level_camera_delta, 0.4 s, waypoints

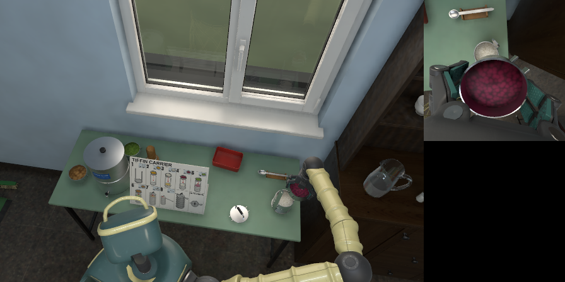R 489 1454 728, 0 100 1, 85 1 -52, 102. Base. Camera 1735, 3 82 57, 100 -4 0

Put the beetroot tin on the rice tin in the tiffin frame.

R473534544499503499490 B500500500
